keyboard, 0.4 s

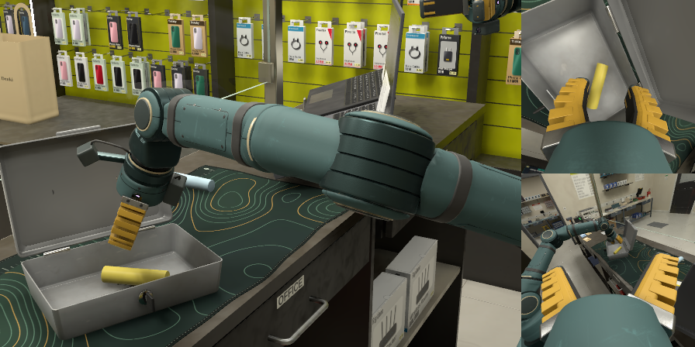R 308 132 1168, -87 11 -48, -48 5 88, 87. L -203 403 921, -38 90 21, 8 -19 98, 51. Camera 504, -1 33 94, 100 2 0

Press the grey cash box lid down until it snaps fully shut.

L> a4 r60 w13 i12 q9 l5 x2
